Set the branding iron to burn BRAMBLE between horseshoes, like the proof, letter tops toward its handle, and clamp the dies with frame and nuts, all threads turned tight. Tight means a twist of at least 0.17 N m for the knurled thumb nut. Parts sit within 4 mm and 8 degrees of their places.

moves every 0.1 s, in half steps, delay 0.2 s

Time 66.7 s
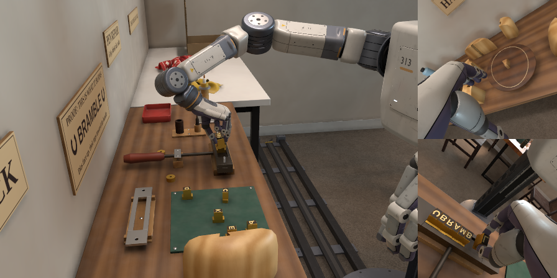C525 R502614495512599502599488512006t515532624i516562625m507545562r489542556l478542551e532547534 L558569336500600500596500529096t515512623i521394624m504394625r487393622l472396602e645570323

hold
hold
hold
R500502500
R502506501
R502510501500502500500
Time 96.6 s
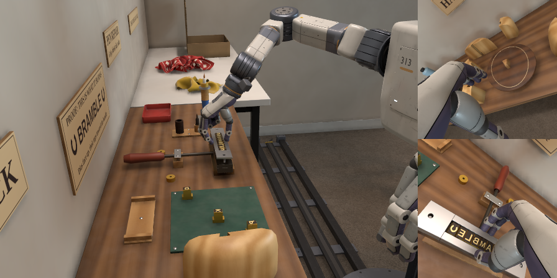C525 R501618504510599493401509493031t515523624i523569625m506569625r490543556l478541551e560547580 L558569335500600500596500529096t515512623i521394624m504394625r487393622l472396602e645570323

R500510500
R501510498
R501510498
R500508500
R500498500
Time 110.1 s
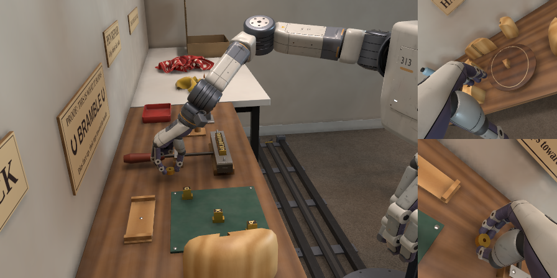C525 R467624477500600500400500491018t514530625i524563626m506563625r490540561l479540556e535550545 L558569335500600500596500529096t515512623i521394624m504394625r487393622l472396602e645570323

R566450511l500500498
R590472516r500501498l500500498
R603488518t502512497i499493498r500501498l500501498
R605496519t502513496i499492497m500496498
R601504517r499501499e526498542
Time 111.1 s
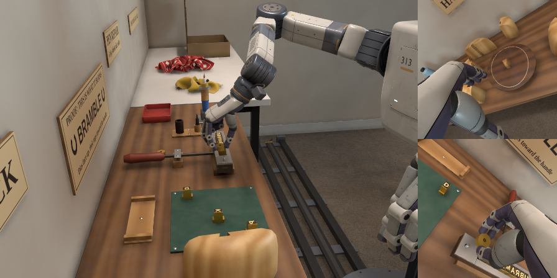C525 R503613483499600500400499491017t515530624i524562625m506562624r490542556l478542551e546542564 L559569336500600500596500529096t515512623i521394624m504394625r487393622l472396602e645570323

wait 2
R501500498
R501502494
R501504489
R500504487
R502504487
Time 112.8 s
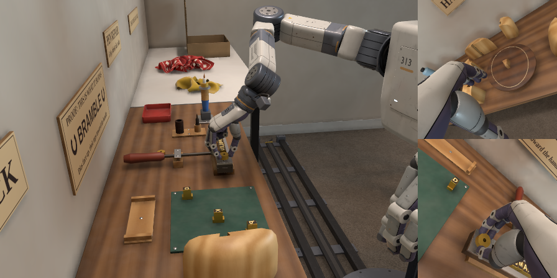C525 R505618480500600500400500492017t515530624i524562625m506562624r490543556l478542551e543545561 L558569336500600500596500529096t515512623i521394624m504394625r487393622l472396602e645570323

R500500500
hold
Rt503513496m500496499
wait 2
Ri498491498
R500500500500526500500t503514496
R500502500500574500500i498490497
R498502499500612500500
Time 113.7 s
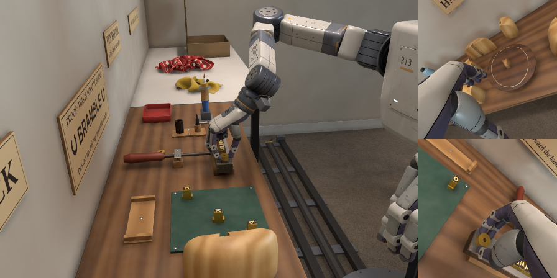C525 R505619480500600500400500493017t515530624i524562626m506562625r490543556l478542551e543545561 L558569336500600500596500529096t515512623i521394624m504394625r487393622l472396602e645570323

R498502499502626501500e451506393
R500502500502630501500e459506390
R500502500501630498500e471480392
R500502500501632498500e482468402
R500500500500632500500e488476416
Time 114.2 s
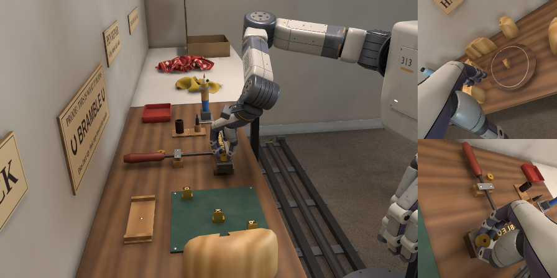C525 R505619480499600500437500577017t514530624i524561625m506562625r490543556l478542551e534546541 L558569335500600500596500529096t515512623i521394624m504394625r487393622l472396602e645570323

R499502502500630500500e493490438
R499502502500628500500e495506462
R499500502500628500500
R499502502500630500500t505515496
R499502502498630499500e497526523
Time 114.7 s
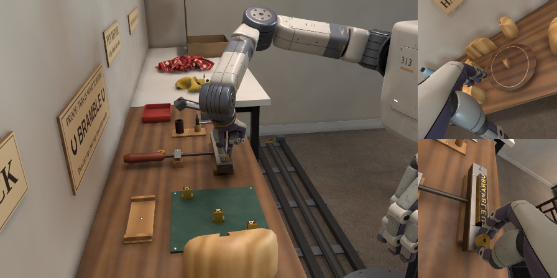C525 R505619480499600500541500591017t514530624i524561625m506562625r490543556l478542551e531542523 L558569335500600500596500529096t515512623i521394624m504394625r487393622l472396602e645570323

R499502502498630499500
R499502502498630499500
R501502503497630501500
R501502503499630502500
R501500503499630502500
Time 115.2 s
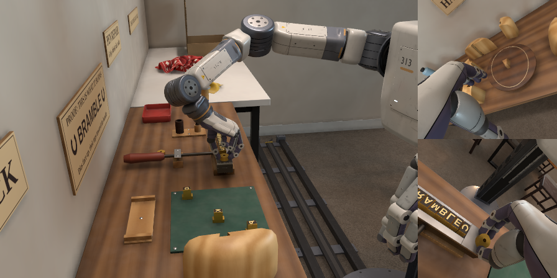C525 R505619480500600501600500503017t515530624i524562625m506562625r490543556l478542551e531548530 L558569335500600500596500529096t515512623i521394624m504394625r487393622l472396602e645570323

R501502503497632501500t502508498i499495498m500498499
R501502503497630501500t500499500i500499500m500499500
R501500503497602501500t500498500i500502500m500502500
R501496503497554501500t501496500i500504500m500504500
R499494502499490502500t501494500i500508500m500506500r500499502l500499501
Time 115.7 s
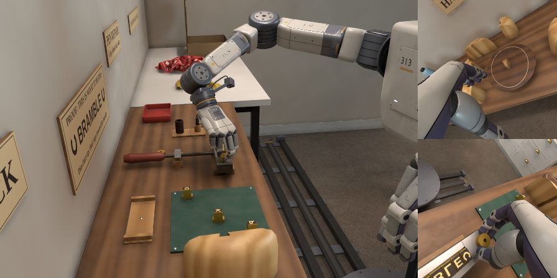C525 R505619480500600501548501412019t514529624i525562625m506563625r490543556l478542551e539547555 L558569336500600500596500529096t515512623i521394624m504394625r487393622l472396602e645570323

R498490499499430502500t501496500i499507500m500506500r500497503l501497503
R499488497500390500500t500498500i499504500m500503500r500498506l500499504
R499484497500372500500r500499504l500499503e453502396
R501486498500368500500r500500503l500499506e459496390
R501490498500368500500r500500502e468494395
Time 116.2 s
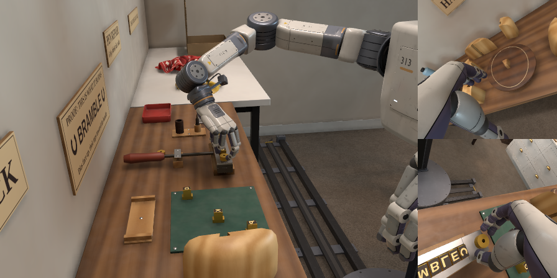C525 R504617480500600500576500436031t515524624i524570625m506570625r490540560l478540554e538548552 L558569336500600500596500529096t515512623i521394624m504394625r487393622l472396602e645570323

R501498498502368501500
R500500500502368501500r500500502
R500500500503368499500r500500502
R500498500502368501500e499460448
R500498500502368501500r500500502e506444465
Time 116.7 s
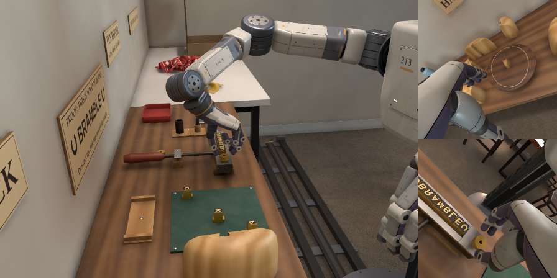C525 R505615480499600499592501540031t515524624i524570625m506570625r490540564l478539559e531547529 L558569335500600500596500529096t515512623i521394624m504394625r487393622l472396602e645570323

R500498500502370501500
R500500500502370501500
R499500502502370501500
R501500503502370501500
R502500501500372500500
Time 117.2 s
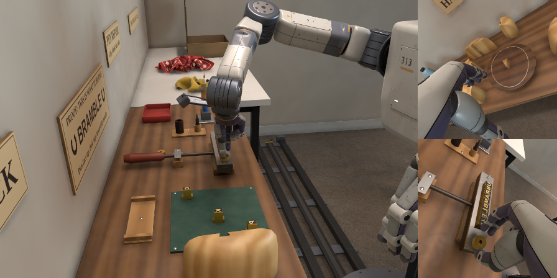C525 R504615480500600500503500600031t515524624i524570625m506570625r491540566l478539559e532537523 L558569335500600500596500529096t515512623i521394624m504394625r487393622l472396602e645570323

R501504498500372500500
R500510500500370500500
R500514500500370500500t500505500i500495500m500496500e533522613
R500516500500372500500e541538623
R499514502499398502500t500505500i500495500m500496500e540532596
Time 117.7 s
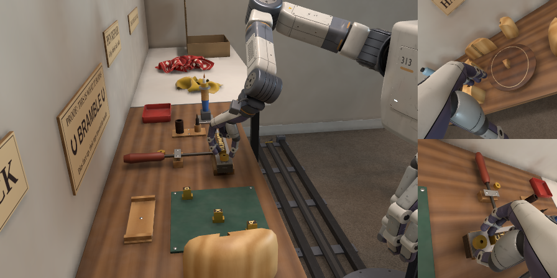C525 R505616480500600500412500547031t515524624i524570625m506570625r491540566l478539559e537532540 L558569335500600500596500529096t515512623i521394624m504394625r487393622l472396602e645570323

R499508502499444502500t500504500i500495500m500495500
Rt500504500i500495500
Rt500499500i500500499m500495500
Rt500502499i500498499m500499499
R499500502500510500500t501508498i499496499m500497499r500500499l501500499
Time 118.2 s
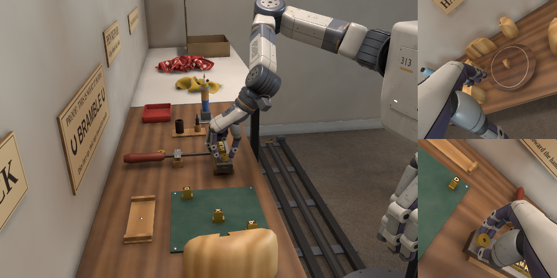C525 R505618480499600500400500491019t515529625i524564626m506564625r491540566l478539559e543538558 L558569335500600500596500529096t515512623i521394624m504394625r487393622l472396602e645570323

R500502500500550500500t501512497i499494499m500497498r500500497l501501497
R498502499500596500500
R498500499500624500500m500496498r500500497e452500394
R498500499500628500500t502512497i499494499r500500497l500500498
R499500502500630500500t503513496i499494498m499495498l500500498
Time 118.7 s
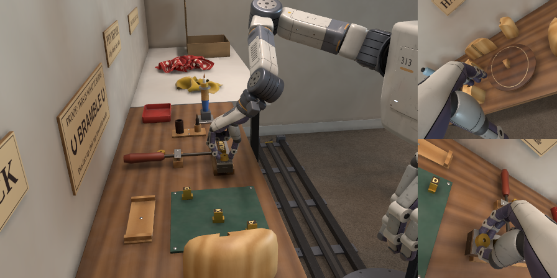C525 R505619480500600500405500533018t514530624i524563625m507563625r491540563l479540557e539538551 L559569336500600500596500529096t515512623i521394624m504394625r487393622l472396602e645570323

R499500502500630500500t504515496i499493498r499500497l500500498
R500502500501632498500r499500497l500501498e481512421
R500500500501632498500l500501498e488504434
R499500502501632498500r500501498l500501498
R499500502500632500500
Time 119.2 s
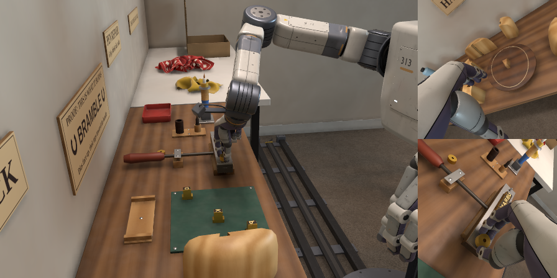C525 R505619480499600500487500599017t514530624i524562625m506562624r490540559l478540554e532541529 L558569335500600500596500529096t515512623i521394624m504394625r487393622l472396602e645570323

R499500502500630500500
R499500502500630500500r500501499l500501499
R499500502498630499500e501520534
R501502503498630499500
R501500503497630501500r500501499
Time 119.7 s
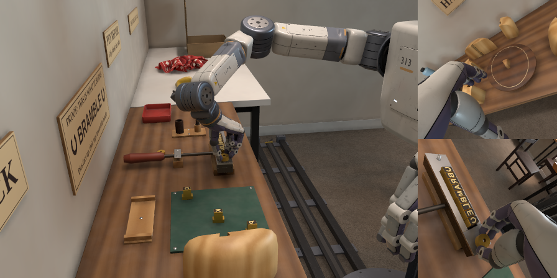C525 R505619480499600501583500555017t515530624i524562625m506562624r490541557l478542552e530548524 L558569335500600500596500529096t515512623i521394624m504394625r487393622l472396602e645570323

R501500503499630502500
R501500503499630502500
R501500503497630501500t503511497i499495498m500497499
R501500503497632501500t501504499i500498499m500499499
R501500503497622501500t500499500i500501500m500501500
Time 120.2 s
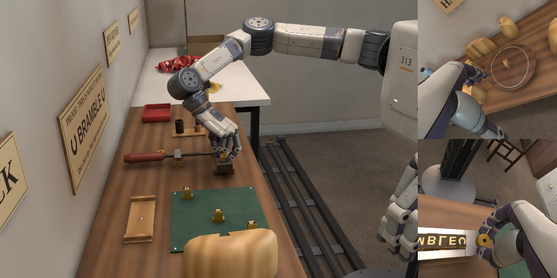C525 R504619480499600501587501450017t514530624i524562625m506562624r490542556l478542551e534550542 L558569335500600500596500529096t515512623i521394624m504394625r487393622l472396602e645570323

R502498501497580501500t500496500i500503500m500503500
R500494500497526501500t501495500i500505500m500504500
R498492499499458502500t501494500i500507500m500506500r500499504l501498503
R498490499499406502500t501497500i500505500m500504500l500499503
R498488499500378500500i499502500m501502501r500498507l501498505
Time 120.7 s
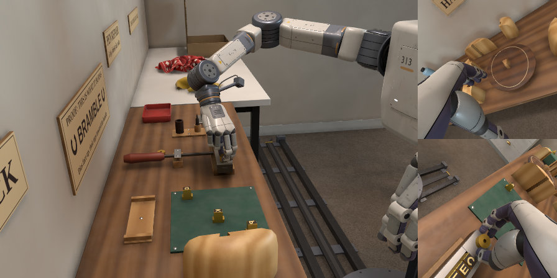C525 R505618480500600500539500408025t514526624i524566625m506566624r490542556l478542551e543548561 L559568336500600500596500529096t515512623i521394624m504394625r487393622l472396602e645570323

R498486499500372500500l500499503
R501488498500370500500r500499505l500500503e462494392
R503494499500368500500r500500502l500500502e470492398
R500498500502368501500r500500502
R498500499502368501500l500500501e489472423
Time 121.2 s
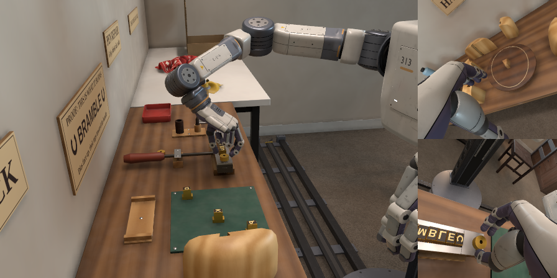C525 R505615480499600499599500486031t515524624i523569625m507570625r490540565l478540557e533550540 L558569336500600500596500529096t515512623i521394624m504394625r487393622l472396602e645570323

R498500499502368501500l500500501e495460437
R500498500502368501500
R502500501502368501500l501499501
R500500500502370501500e508462502
R500500500502370501500
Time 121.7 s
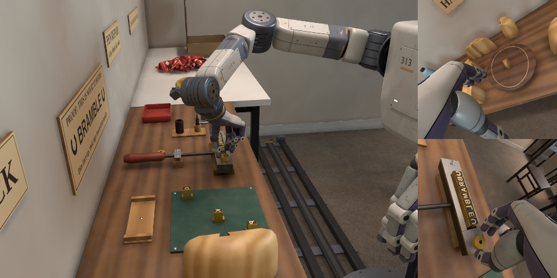C525 R505615480500600499556501583031t515524624i523569625m507570625r490540566l478540559e531544524 L558569335500600500596500529096t515512623i521394624m504394625r487393622l472396602e645570323

R500498500502370501500
R502500501502372501500
R500500500500370500500
R499506502501370498500
R500512500500372500500t500505500i500496500m500495500
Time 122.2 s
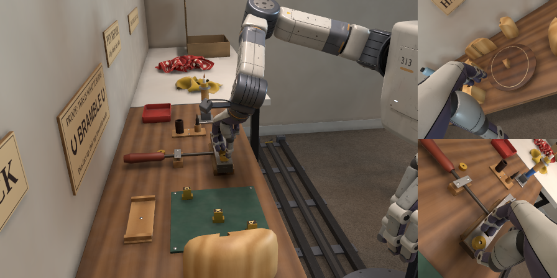C525 R505615480499600500450500587031t515524624i523569625m507569625r490540566l479539559e533536530 L558569335500600500596500529096t515512623i521394624m504394625r487393622l472396602e645570323

R500518500500370500500e539524615
R502518501500378500500i500496500m500494500e544540618
R501510503499420502500t500504500i500496500m500494500e533534581
R499504502499466502500t500504500i500496500m500499500
Rt500504500i500501500
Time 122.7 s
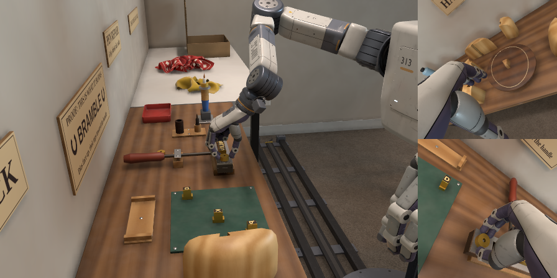C525 R505618480500600501400500499022t515528624i523565625m507564626r490540566l479539559e541538555 L558569336500600500596500529096t515512623i521394624m504394625r487393622l472396602e645570323

Rt500503499i500499499m500497498
Rt501508498i499496499m499493498r500501498l500500498
R497502501498528499500t502512496i499493498m499491497r500500497
R498502499498574499500t502513496l501500497
R498502499500612500500t501514496i499493498m500492497r500500497e452498403
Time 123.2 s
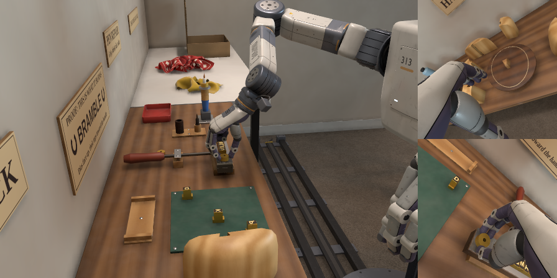C525 R505619480500600500400500492018t515530624i524564625m506563625r490540565l479539558e543540559 L558569336500600500596500529096t515512623i521394624m504394625r487393622l472396602e645570323

R498500499502628501500i499494499r500500497l501501497
R498500499502632501500r500500497
R498500499500630500500r500500497l500500498e470518407
R500502500500632500500r500500497l500500498e479508416
R500502500501630498500e487494422
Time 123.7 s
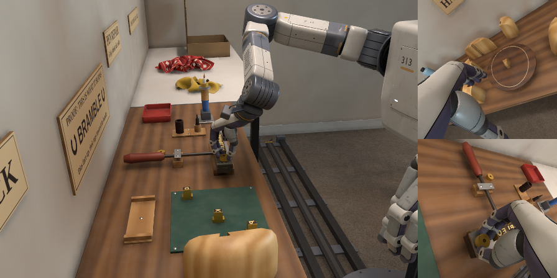C525 R505619480499600500437500577017t514530624i523562625m506562625r491540561l479540554e534541539 L558569335500600500596500529096t515512623i521394624m504394625r487393622l472396602e645570323

R500500500501630498500e492498440
R499500502500630500500r499501498l500501499
R499502502500630500500e494528486
R499502502500630500500
R499500502498630499500t503514496r500502499l500501499
